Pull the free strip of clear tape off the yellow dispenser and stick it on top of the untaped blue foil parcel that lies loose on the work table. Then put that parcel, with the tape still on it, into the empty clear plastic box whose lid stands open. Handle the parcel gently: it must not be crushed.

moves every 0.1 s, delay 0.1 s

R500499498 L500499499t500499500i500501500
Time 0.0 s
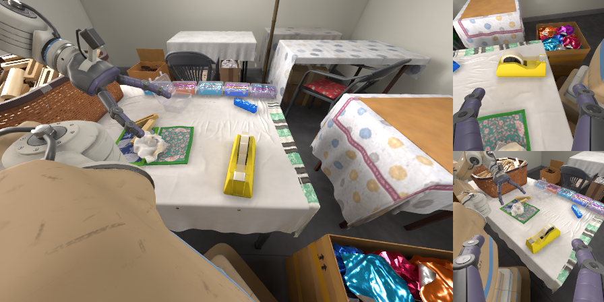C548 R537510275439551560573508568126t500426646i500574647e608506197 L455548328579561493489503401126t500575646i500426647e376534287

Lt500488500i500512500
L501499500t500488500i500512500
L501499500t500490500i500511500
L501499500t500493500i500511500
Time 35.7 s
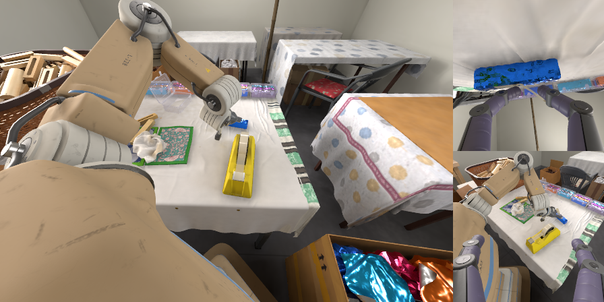C548 R537509275439551560573508568126t500426646i500574647e607506197 L499593388518557580405491528027t500523646i500479646e453517350

L497500499500500501500t500506500i500490501
L497500500t500507500i500489501
L496500500
L496500500t500506500i500490501
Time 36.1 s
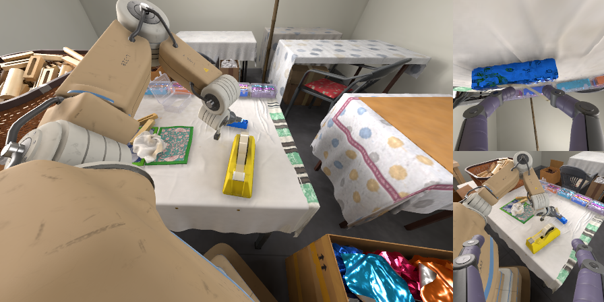C548 R537509275439551560573508568126t500426646i500574647e607506197 L498593389518557580405490528040t500529645i500472646e452517351

L496500500i500491502
L496500500i500492502
L496500499t500500501i500497501
L497500500t500500501
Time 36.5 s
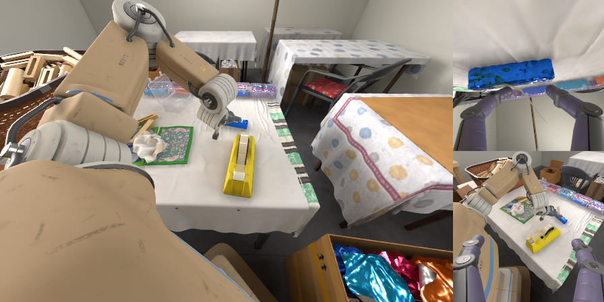C548 R537509275439551560573508568126t500426646i500574647e608506197 L497593389518557580405491528049t500534646i500468646e450517351

L497500500
L496500500t500503500i500497500
L496500500i500497500
L496500500t500504499i500495500
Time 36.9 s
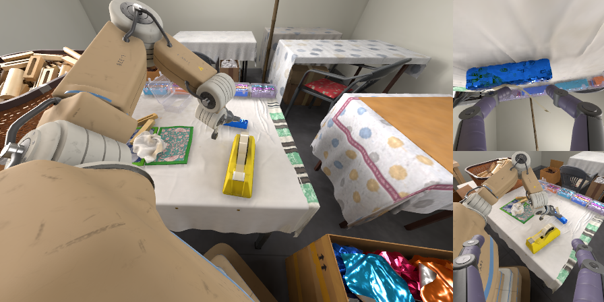C548 R537509275439551560573508568126t500426646i500574647e607506197 L496593389518557580405491528053t500535646i500466646e449517351

L496499500t500503500i500495501
Li500495501
hold
L499500499
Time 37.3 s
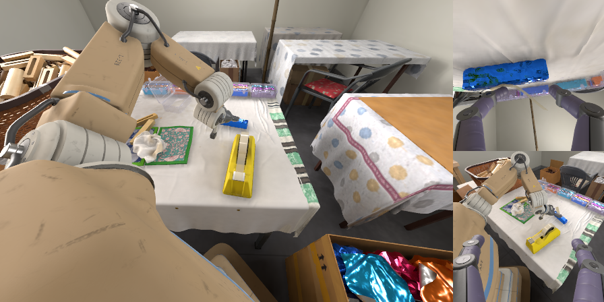C548 R537509275439551560573508568126t500426646i500574647e608506197 L495593389518557580405490528060t500539646i500462647e447517351

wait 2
L500500499
L502500498
L504500498
L506499497
L506499497
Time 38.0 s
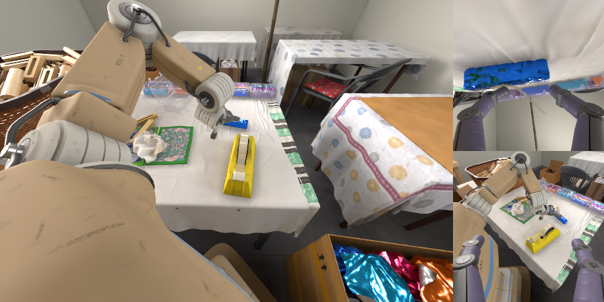C548 R537509275439551560573508568126t500426646i500574647e608506197 L496593389518557580405490528058t500539646i500464646e449517351

L506499497i500494501
L504498498
L502496498i500495500
L500494498
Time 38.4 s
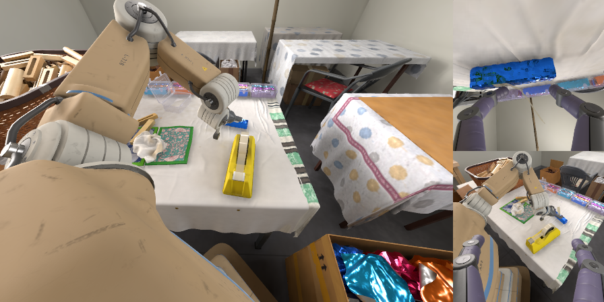C548 R537509275439551560573508568126t500426646i500574647e608506197 L498593389518557580405490528060t500539646i500462647e452517351

L499491499i500499500
Li500502500
Li500503500
L500498498
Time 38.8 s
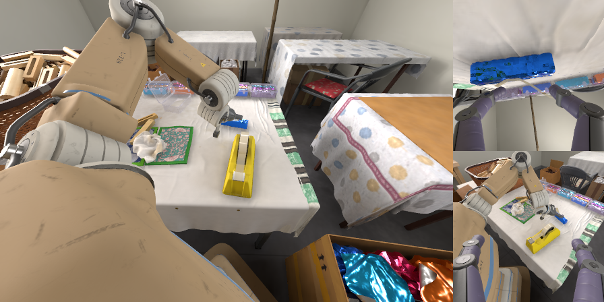C547 R543507276439551561574508567126t500426646i500574647e613503197 L505588390519557580405490529062t500539646i500460647e457513352

hold
hold
hold
hold
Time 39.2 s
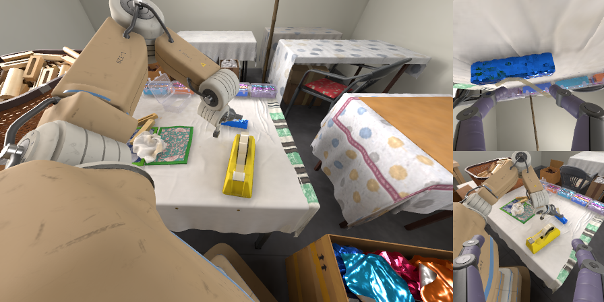C547 R543507276439551561574508567126t500426646i500574647e613503197 L505588390519557580405490529061t500539646i500461647e458513352

hold
hold
hold
hold
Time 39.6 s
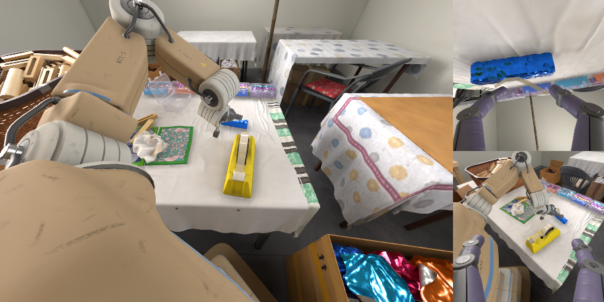C547 R543507276439551561574508567126t500426646i500574647e613503197 L505588390519557580405490529061t500539646i500461647e458513352

L499498499
L496498500
L492499501
L488499502
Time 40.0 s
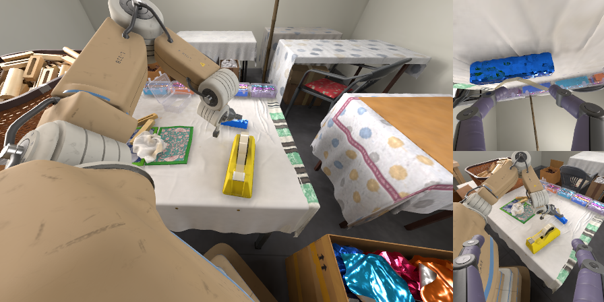C547 R543507276439551561574508567126t500426646i500574647e613503197 L504588390519557580405490529061t500539646i500461647e455513352

L485498503
L484498503
L486499503
L490501502
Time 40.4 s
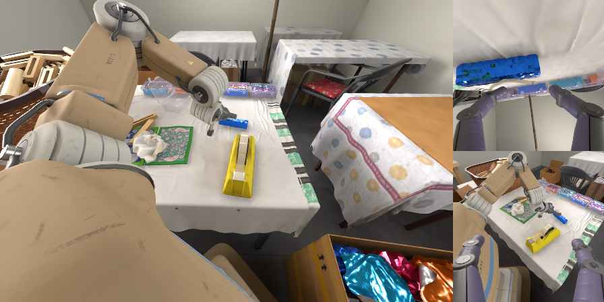C547 R543507276439551561574508567126t500426646i500574647e613503197 L498588392519557580405490529061t500539646i500461647e446516353

L494502501
L497503499
L499503499
hold
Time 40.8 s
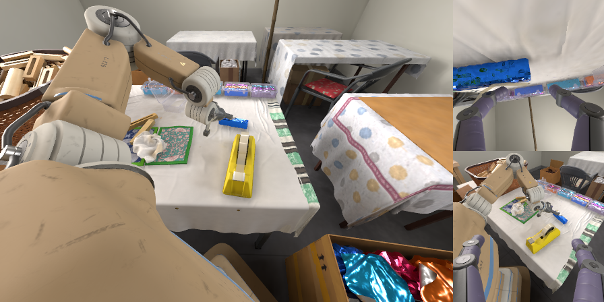C547 R543507276439551561574508567126t500426646i500574647e613503197 L496589393519557580405490529061t500539646i500461647e444517353

L499501498
L499502498
hold
hold
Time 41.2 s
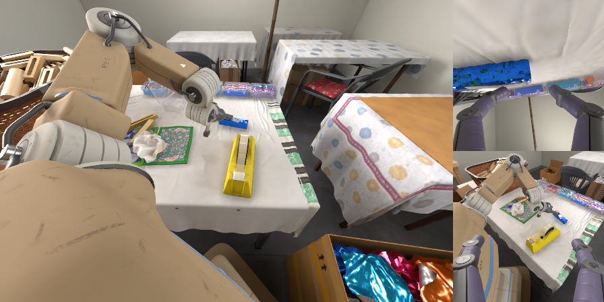C548 R537509275439551560573508568126t500426646i500574647e608506197 L489592391518557580405491528060t500539646i500462647e437520351

L499498499498498500500
L499493499496496499500t500495500i500505500
L500487499493494497500i500505500e500487496
L501483498492492495500t500495500i500505500e499485495
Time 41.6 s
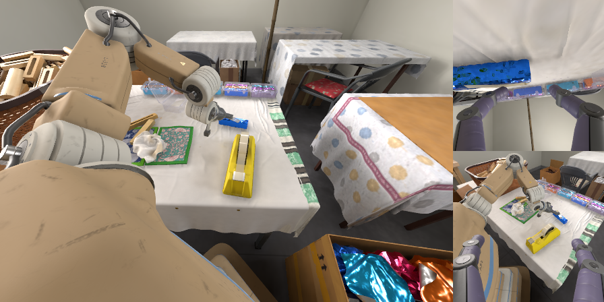C548 R537509275439551560573508568126t500426646i500574647e608506197 L489591391516560579403493525055t500536646i500464647e436518350

L503486498490490494500t500495500i500505500
L506492499488489493500t500497499
L507495499487489493500t500494498i500509498
L507495498487488492500t500498500i500503500
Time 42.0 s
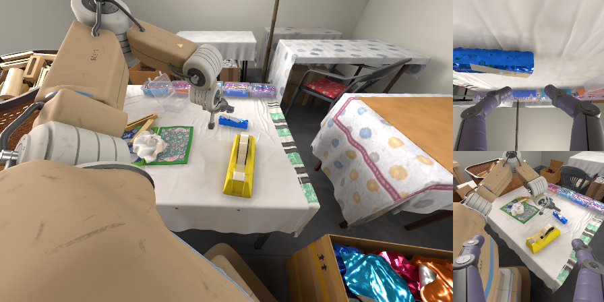C548 R537509275439551560573508568126t500426646i500574647e608506197 L490587391511570571401505511045t500531646i500469647e436514349

L507495498487488492500t500495500i500506499
L507496499487488492500t500502501i500497501
L507496499487488492500
L506496499487488492500
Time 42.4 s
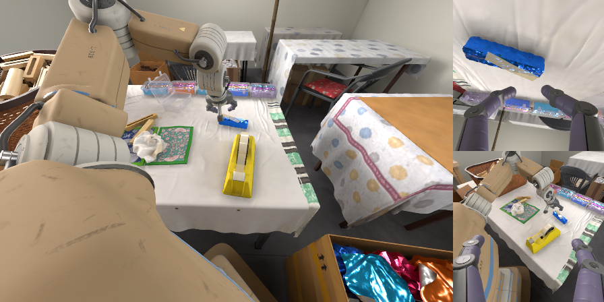C547 R543507276439551561574508567126t500426646i500574647e613503197 L500584392510580560401516495036t500527646i500474646e444511351

L506496499487488492500t500501500
L505497499487488492500
L505497499487488492500
L504498499487488492500
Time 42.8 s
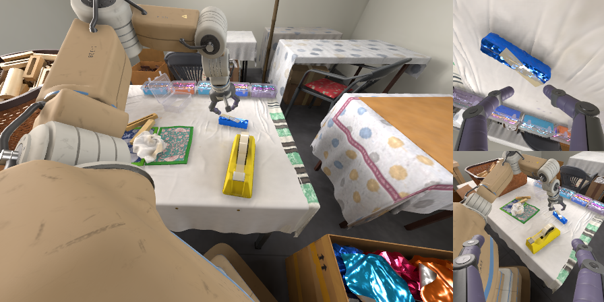C547 R543507276439551561574508567126t500426646i500574647e613503197 L503583392510589545406524474043t500530646i500471647e445510351

L504499499487488491500
L503500499487488492500
L503499499487488492500e504501501
L503500499487488492500
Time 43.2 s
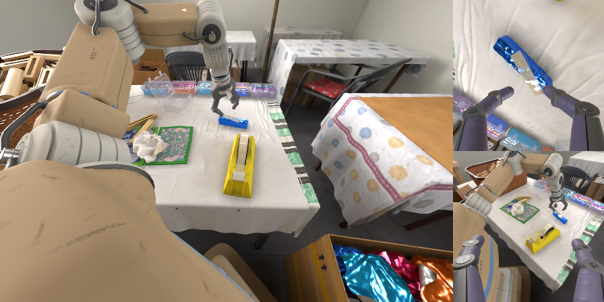C547 R543507276439551561574508567126t500426646i500574647e613503197 L505584392515595527418527450043t500530646i500471647e446512351

L503500500487488492500
L502500500487488492500
L502499499488488492500
L502500499487488492500
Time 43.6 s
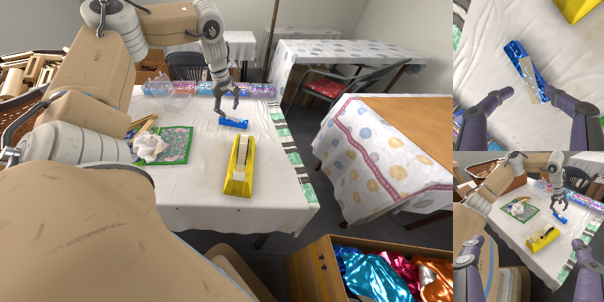C547 R543507276439551561574508567126t500426646i500574647e613504197 L506585392523597512431525432043t500530646i500470647e446514352

L503500499487488492500
L503501499487488492500
L503500499487488492500
L503500499487488492500
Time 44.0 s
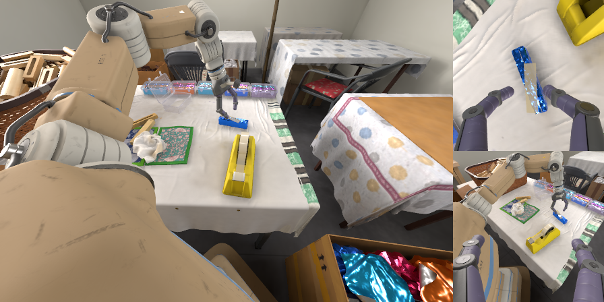C547 R543507276439551561574508567126t500426646i500574647e613504197 L508585391531595500445518418043t500530646i500470647e447516353

L502500498488488492500
L502500498488488492500
L502500499489490493500
L502500499492493495500
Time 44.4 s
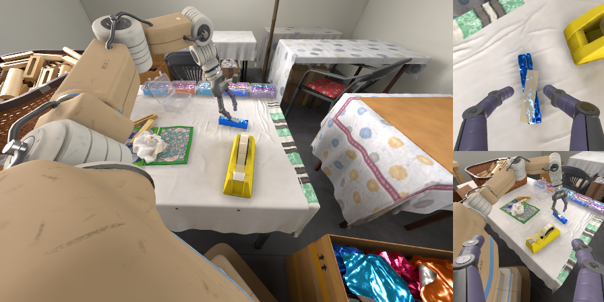C547 R543507276439551561574508567126t500426646i500574647e613504197 L509586391543590489462507408043t500530646i500470647e446520354

L501499498494494496500
L500499498496496497500
L500499498498498498500
hold
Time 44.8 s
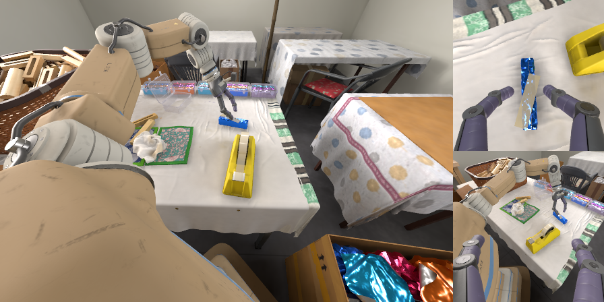C547 R543507276439551561574508567126t500426646i500574647e613504197 L510586391549586485471500404043t500530646i500470647e446522354

hold
L500498498
hold
hold
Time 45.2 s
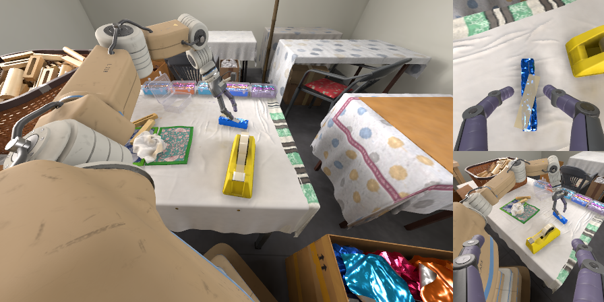C547 R543507276439551561574508567126t500426646i500574647e613504197 L510586391550585485471500404043t500530646i500470647e445523354

L500499498
L501500498500500499500
L501505498
L500510498
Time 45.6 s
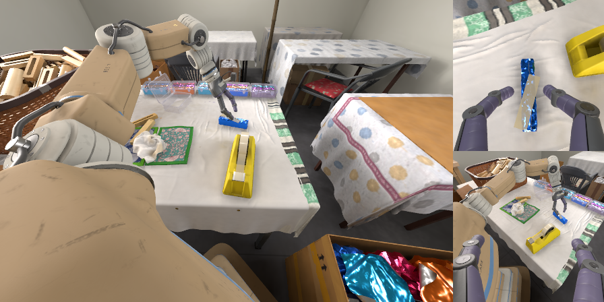C547 R543507276439551561574508567126t500426646i500574647e613504197 L510587391551585485471500404043t500530646i500470647e445524355

L499512498
L499512498
L500512498
L500511498
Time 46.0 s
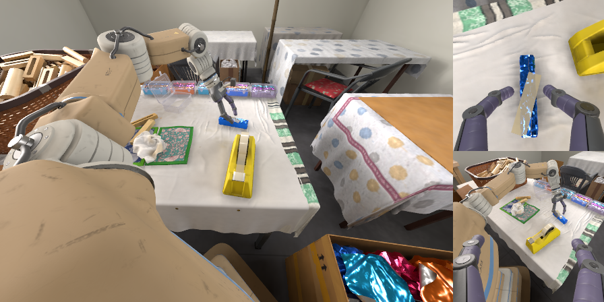C547 R543507276439551561574508567126t500426646i500574647e613504197 L510592391551585484471500404043t500530646i500470647e444526355

L500505499
hold
L500498498
Lt500495500i500505500
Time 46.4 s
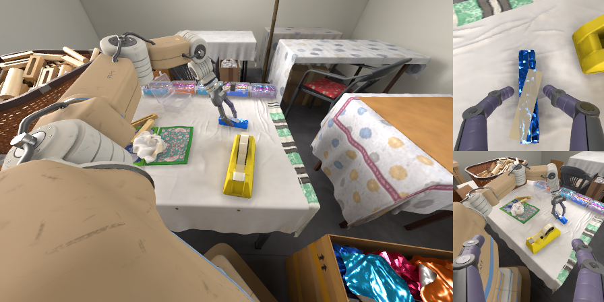C547 R543507276439551561574508567126t500426646i500574647e613504197 L510595391551585484471500404043t500530646i500470647e444528355

hold
Lt500495500i500505500
Lt500495500i500505500
Lt500495500i500505500
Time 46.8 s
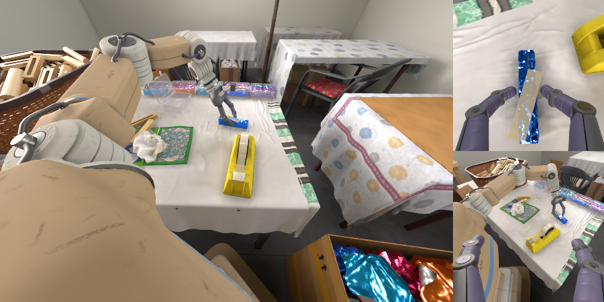C547 R543507276439551561574508567126t500426646i500574647e613504197 L510595391551585485471500404032t500525646i500475647e444528355

Lt500495500i500505500
Lt500495500i500505500
Lt500499500i500502500
Lt500497499i500507498
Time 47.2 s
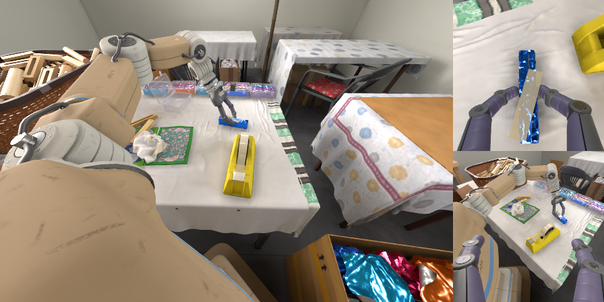C547 R543507276439551561574508567126t500426646i500574647e613504197 L510595391551585485471500404024t500520646i500479647e444528355

Lt500496498i500507497
Lt500494498i500509497
Li500508498
Li500507498
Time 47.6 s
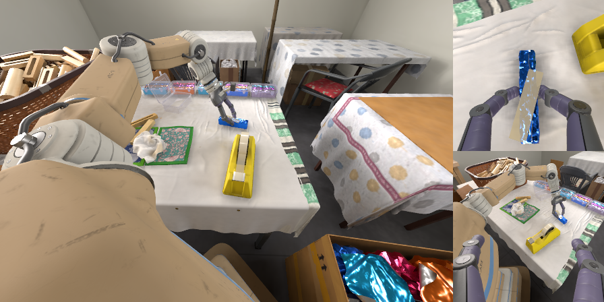C547 R543507276439551561574508567126t500426646i500574647e613504197 L510595391551585485471500404023t500520646i500480646e444528355

hold
Lt500495499
L500497499
L500490499
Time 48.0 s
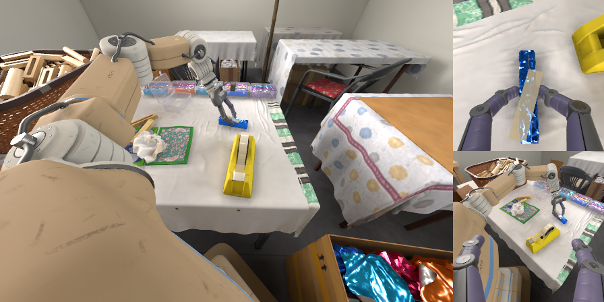C547 R543507276439551561574508567126t500426646i500574647e613504197 L510595391551585485471500404023t500519646i500480647e444528355

L500481498e504489499
L499473498e506483497
L498468499500499500500
L492471503500494500500
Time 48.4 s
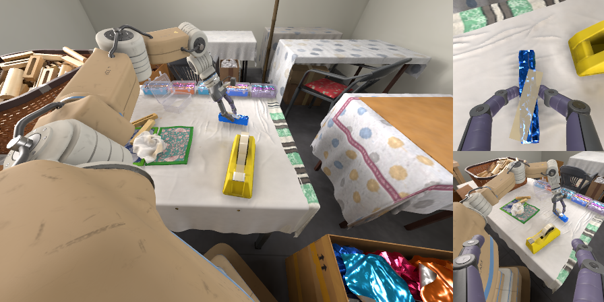C547 R543507276439551561574508567126t500426646i500574647e613504197 L510589391551585485471500404023t500519646i500480647e444524354

L485477507499490500500
L477487511499485500500
L474493513499482500500
L471496515499480500500
